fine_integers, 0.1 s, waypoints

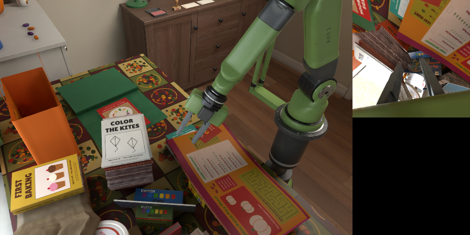R 391 -114 190, 50 -12 -86, -58 69 -43, 41. Camera 697 304 750, -40 -61 -68, -84 55 0
39142,-11436,19047,-10025,24712,-4280,4078

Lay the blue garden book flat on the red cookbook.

41415,-9072,18530,-7822,25132,-4490,3190
